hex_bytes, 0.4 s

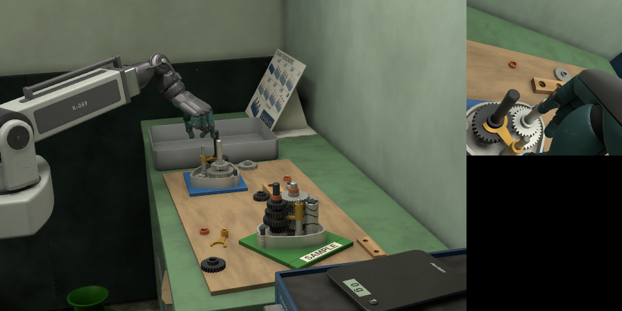R -116 526 1833, 4 99 9, 93 -1 -38, 36, tips 15 17 125, 22 81 124, 5 54 116, -8 31 78, -18 32 70. Base. Camera 695, -1 31 95, 100 4 0

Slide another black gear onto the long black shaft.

8008008008008008004D78017847E27DD8667D880479973A800800800800800800800800800
